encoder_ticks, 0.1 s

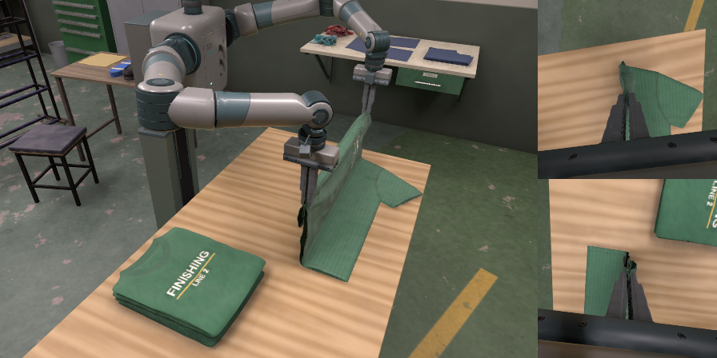R joints 106 66 -109 96 -84 85 -52, 584 -484 236, 0 0 -100, -99 15 0, 5. L joints 105 24 -112 84 -74 76 -44, 681 133 236, 0 0 -100, 99 -16 0, 6. Torso joints 760. Base. Camera 720 -1303 872, -23 79 -57, 96 29 1
3258,2795,808,3142,1092,3018,1456,5,3247,2322,769,3006,1204,2911,1549,6,760,0,0,2048

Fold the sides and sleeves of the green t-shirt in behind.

3265,2777,817,3107,1101,3033,1439,0,3251,2308,777,2964,1215,2930,1524,7,760,0,0,2048
